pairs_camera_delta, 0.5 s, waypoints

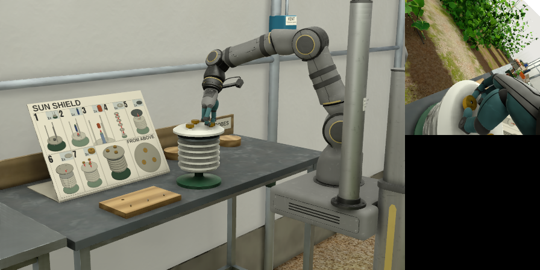R 23 -28 1615, 0 97 22, -37 21 -91, 12, tips 14 21 90, 15 55 91, 6 36 61. Base. Camera 1355, 0 -98 -22

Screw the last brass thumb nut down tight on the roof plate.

position x=+4 y=+0 z=+3 rotation rx=+0.1 ry=+65.0 rz=+14.3 grip=-12 thumb thumb_x=+1 thumb_y=+7 thumb_z=-2 index index_x=+1 index_y=-7 index_z=-2 middle middle_x=+0 middle_y=+0 middle_z=-6 | base forward=+1 left=-1 turn_left=+0.0
